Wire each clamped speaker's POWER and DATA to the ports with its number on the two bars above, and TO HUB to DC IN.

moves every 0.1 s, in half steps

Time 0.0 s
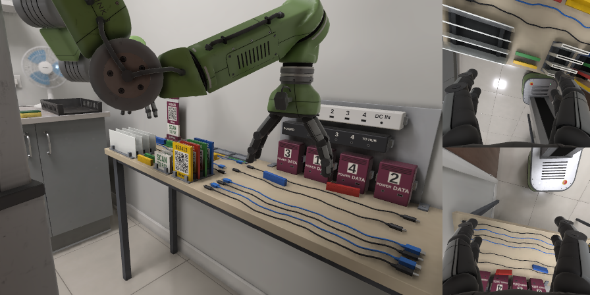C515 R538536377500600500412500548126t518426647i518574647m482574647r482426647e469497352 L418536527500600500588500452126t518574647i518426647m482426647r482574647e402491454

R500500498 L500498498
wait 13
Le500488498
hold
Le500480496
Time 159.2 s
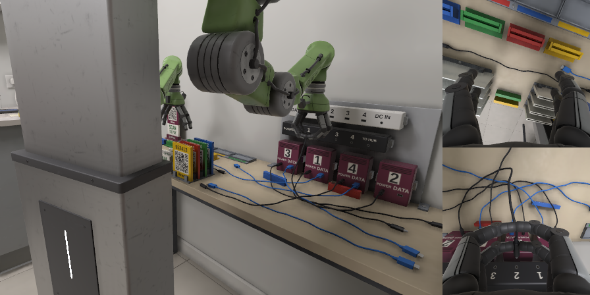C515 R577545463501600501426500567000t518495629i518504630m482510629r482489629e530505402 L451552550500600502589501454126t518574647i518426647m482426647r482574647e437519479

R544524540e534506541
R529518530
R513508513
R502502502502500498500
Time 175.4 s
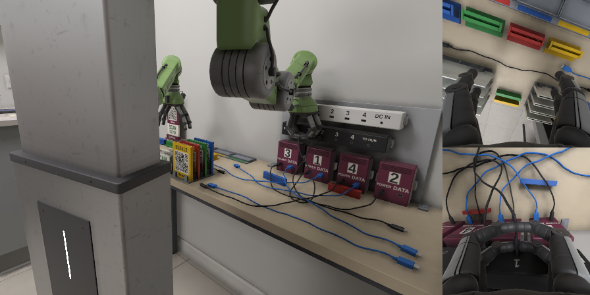C515 R577549481510599495432510572000t518495629i518505629m482511629r482490629e535505419 L450551550500600503589501454126t518574647i518426647m482426647r482574647e437519479

R508494503t500516488i500475480m500474481r500526481
R504494498t500506495i500488491m500485491r500515491
R502494496t500493501i500505500m500500499r500500499
R500494496t500489502i500512502m500506501r500494501
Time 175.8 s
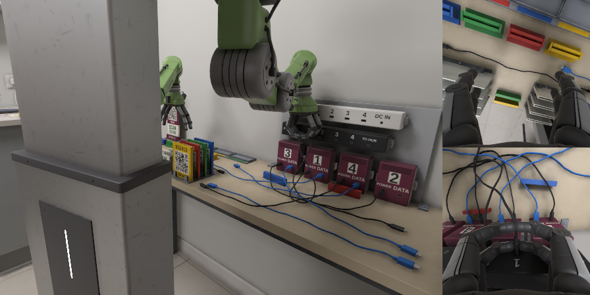C515 R577548481510599496432510572000t518491629i518506629m482512630r482489630e534505418 L451552551500600502589501454126t518574647i518426647m482426647r482574647e437519479

R500494496t500488502i500514502m500506501r500493501
R497492494t500492502i500511502m500505501r500493501
R486474481503498506500t500498501i500504501m500502501r500497501
R477456466505498510500t500501500i500499500r500500501
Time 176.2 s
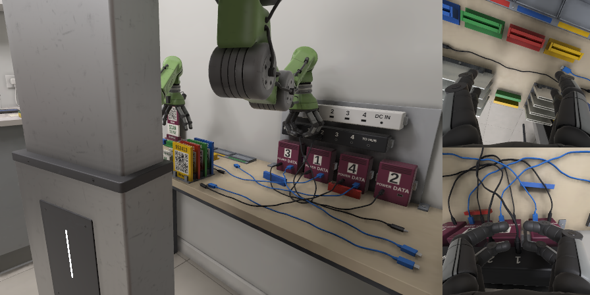C515 R575544479508600497431508572020t518482631i518518631m482518631r482482631e534504417 L451552551500600502589501454126t518574647i518426647m482426647r482574647e437519479

R480460435507510511500i500498500m500499500r500501500e485486447
R490480409509528511500e480490428 Le500498502
R511502399507544507500e482504429
R531518401500554504500
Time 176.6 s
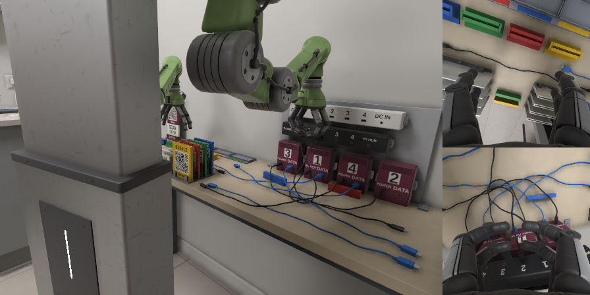C515 R574541463502600502445500583017t518483631i518516631m482517631r482483631e530503403 L451552550500600502589501454126t518574647i518426647m482426647r482574647e437519479

R544528406498558502500
R550536409498558502500
R552542411498558500500
R554546411498558500500
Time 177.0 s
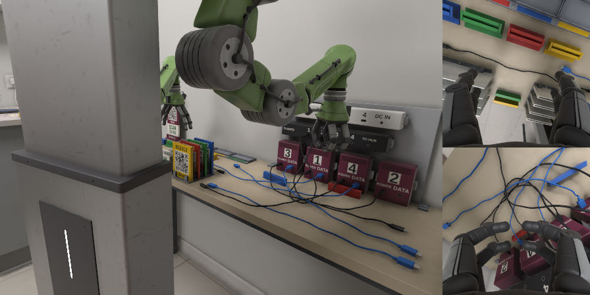C515 R585548444501600501485499599017t518483631i518516631m482517631r482483631e529509394 L451552550500600502589501454126t518574647i518426647m482426647r482574647e437519479

R556550411498558500500
R557552415500558498500
R557556417500558498500
R557558417498556498500
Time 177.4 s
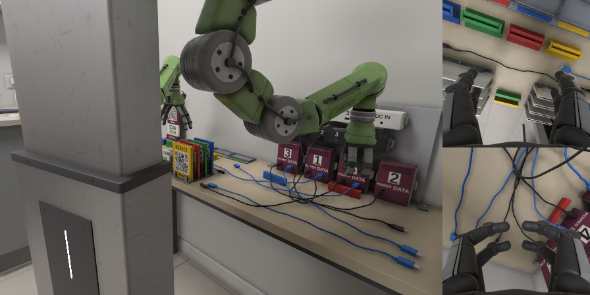C515 R599562424501600500533500594017t518483631i518516631m482517631r482483631e531517390 L451552550500600502589501454126t518574647i518426647m482426647r482574647e437519479

R557560419498556498500e519522488
R555560423500556498500
R548560434500550498500
R537560447498540498500
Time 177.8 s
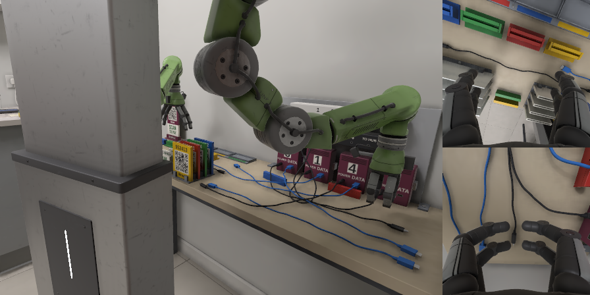C515 R610575408501600499566500575017t518483631i518516631m482517631r482483631e535521388 L451552550500600502589501454126t518574647i518426647m482426647r482574647e437519479

R523552466498526498500
R511540483500512498500
R503524494500504498500
R500508498
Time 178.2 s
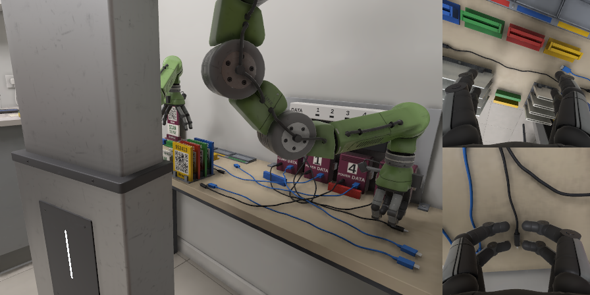C515 R613583405501600499573500568017t518483631i518516631m482517631r482483631e537524387 L451552550500600502589501454126t518574647i518426647m482426647r482574647e437519479

hold
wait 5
R498498498
hold
hold
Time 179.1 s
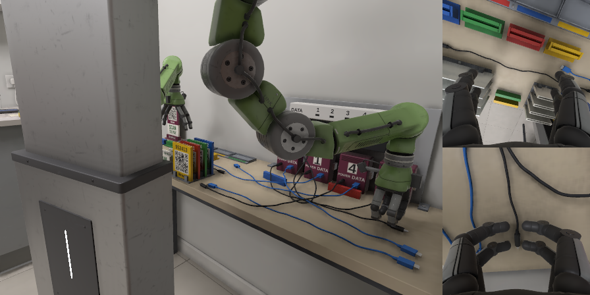C515 R613583405501600498573500568017t518483631i518516631m482517631r482483631e537524387 L451552550500600502589501454126t518574647i518426647m482426647r482574647e437519479

hold
R498508500500498500500t500498500i500503500m500503500r500498500
R500518500502496500500
R500520498m500502500
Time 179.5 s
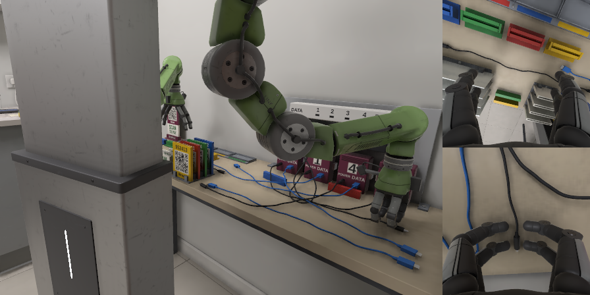C515 R613585405501600499572500570021t518482631i518519631m482519631r482482631e537524387 L451552550500600502589501454126t518574647i518426647m482426647r482574647e437519479

R498518498500498500500
R498514498
R498510498
R500506498
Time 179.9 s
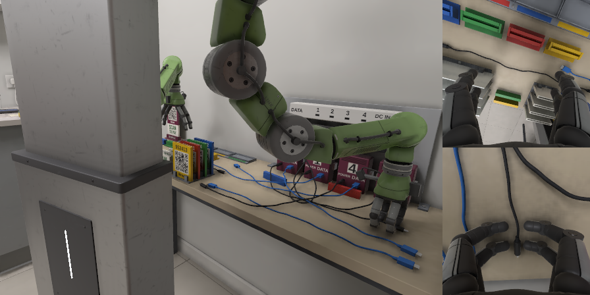C515 R613588405501600499571500570022t518481631i518519631m482519631r482481631e537525387 L451552550500600502589501454126t518574647i518426647m482426647r482574647e437519479

hold
Rt500499500
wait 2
Rt500505500i500495500m500495500r500505500
hold
Rm500495500r500505500
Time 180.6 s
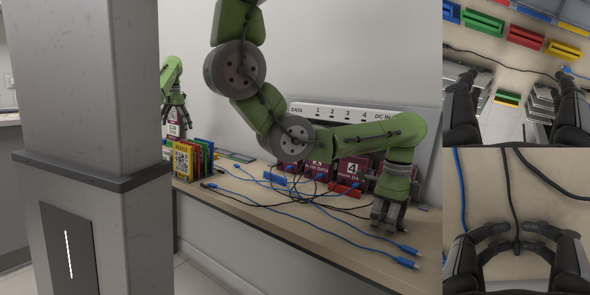C515 R613588405501600499571500570014t518485630i518515630m482515631r482485631e537525387 L451552550500600502589501454126t518574647i518426647m482426647r482574647e437519479

Rt500503501i500496501m500495500r500505500
Ri500496501m500495500r500505500
Rt500503500i500495500m500498500r500502500
Rt500503500i500495500m500500499r500499500
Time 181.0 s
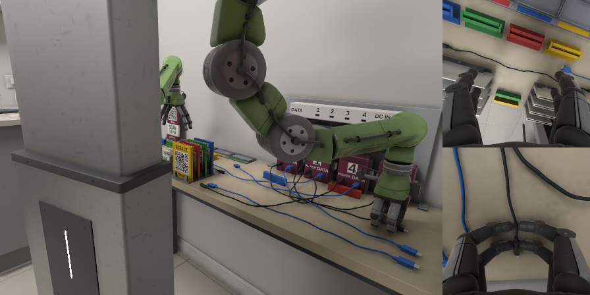C515 R613588405501600499571500570006t518488630i518510631m482513631r482487631e537525387 L451552550500600502589501454126t518574647i518426647m482426647r482574647e437519479

Rt500504500i500495500
Rt500504500i500495500
Rt500504500i500495500
Rt500504500i500495500
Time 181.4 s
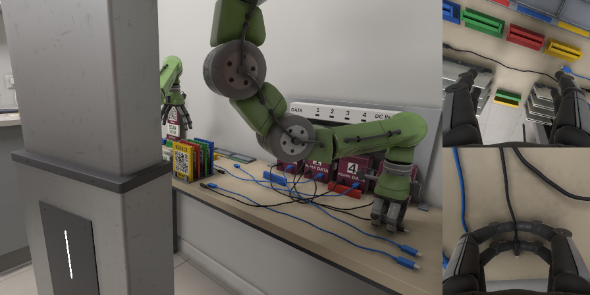C515 R613588405501600499571500570000t518491631i518507631m482513630r482486631e537525387 L451552550500600502589501454126t518574647i518426647m482426647r482574647e437519479

Rt500499499i500499499r500501499
Rt500508494i500487491m500487493r500514492
Rt500515488i500476481m500476484r500525483
Rt500521484i500470473m500471476r500530475
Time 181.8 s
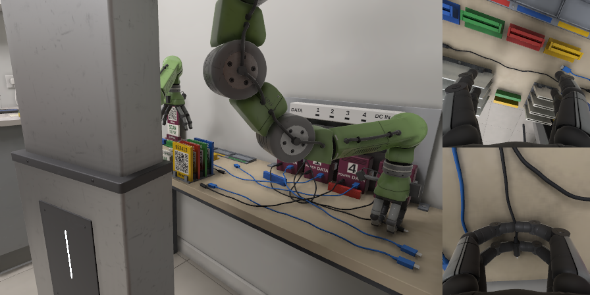C515 R613589405501600499571500570000t518494628i518503628m482510629r482489629e537525387 L451552550500600502589501454126t518574647i518426647m482426647r482574647e437519479

Ri500473476m500472477r500529477
Rt501518486i500474477m500472478
hold
hold
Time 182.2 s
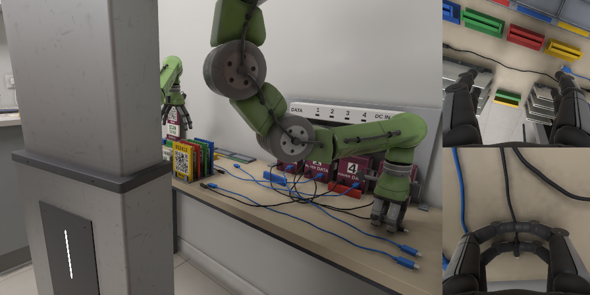C515 R613588405501600499571500570000t519495628i518504628m482510629r482490629e537525387 L451552550500600502589501454126t518574647i518426647m482426647r482574647e437519479

R496472502500498500500i500473477
R493442507500494500500
R482428520500476500500
R469428533500460500500
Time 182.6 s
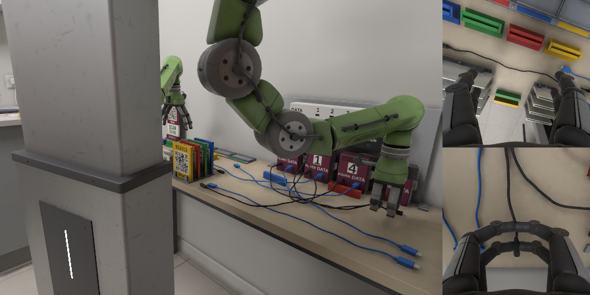C515 R610577408502600499562500578000t519495628i518504628m482510629r482490629e536523387 L451552550500600502589501454126t518574647i518426647m482426647r482574647e437519479

R460434546500450500500
R456442550500448502500
R456450550500446502500
R456454552500446502500
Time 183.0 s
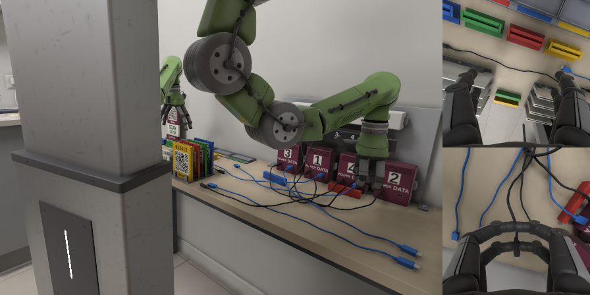C515 R601565419502600500528500596000t519495628i518504628m482510629r482490629e531519388 L451552550500600502589501454126t518574647i518426647m482426647r482574647e437519479

R456454552500446502500
R458454552500448502500
R458456552500448502500
R460456552500446500500
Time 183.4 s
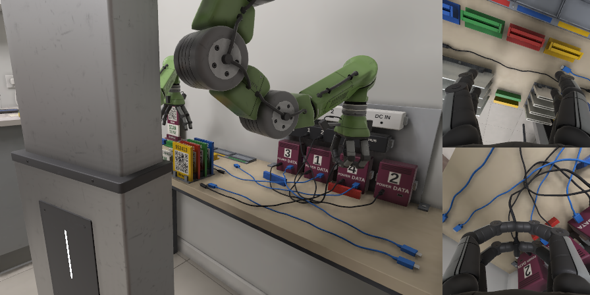C515 R592555430502600500488500599000t519495628i518504628m482510629r482490629e528514390 L451552550500600502589501454126t518574647i518426647m482426647r482574647e437519479

R462458551502446500500
R464460551502448502500
R468460551500448502500
R474464552500446502500
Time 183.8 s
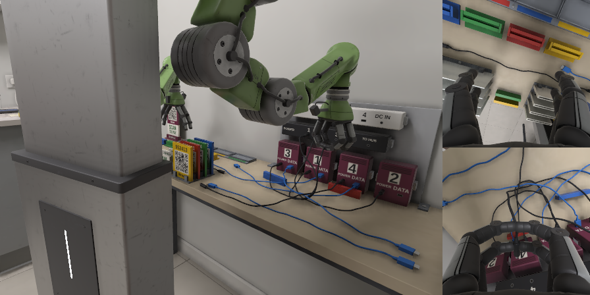C515 R585546442502600501450500587000t519495628i518504628m482510629r482490629e528508393 L451552550500600502589501454126t518574647i518426647m482426647r482574647e437519479

R489472557502448502500
R501484560506452503500
R523502558511468507500
R539520555513484511500
